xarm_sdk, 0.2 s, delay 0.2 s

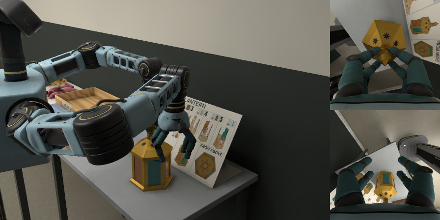R 427 -291 271, 0 0 -100, -98 18 0, 55, tips 18 -36 131, 19 36 131, -19 36 131, -19 -36 131. L 481 -7 232, 0 0 -100, 99 -14 0, 18, tips 18 17 131, 19 -17 131, -19 -17 131, -19 17 131. Base. Camera 61 -1004 704, 40 84 -35, 90 -43 1
right.set_servo_cartesian([427.3, -291.4, 271.0, -179.8, 0.0, -100.6])
right.set_gripper_position(420)
right.move_thumb(18.4, -35.8, 131.2)
right.move_index(18.6, 35.6, 131.4)
right.move_middle(-18.6, 36.0, 130.9)
right.move_ring(-18.6, -35.8, 131.0)
left.set_servo_cartesian([480.7, -6.5, 232.1, 180.0, 0.0, 82.2])
left.set_gripper_position(139)
left.move_thumb(18.4, 17.4, 131.1)
left.move_index(18.6, -17.1, 130.9)
left.move_middle(-18.6, -17.4, 131.3)
left.move_ring(-18.6, 17.3, 131.1)
base.move(0.0, 0.0, 0.0)

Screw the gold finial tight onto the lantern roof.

right.set_servo_cartesian([427.3, -291.4, 271.0, -179.8, -0.1, -100.6])
right.set_gripper_position(428)
right.move_thumb(18.4, -36.0, 131.2)
right.move_index(18.6, 36.6, 131.1)
right.move_middle(-18.6, 36.4, 130.9)
right.move_ring(-18.6, -36.2, 131.0)
left.set_servo_cartesian([481.4, -6.6, 232.7, 179.9, -0.1, 145.5])
left.set_gripper_position(140)
left.move_thumb(18.6, 17.9, 130.9)
left.move_index(18.6, -17.8, 130.5)
left.move_middle(-18.6, -18.0, 131.0)
left.move_ring(-18.6, 17.7, 130.8)
base.move(0.1, -0.1, 0.0)
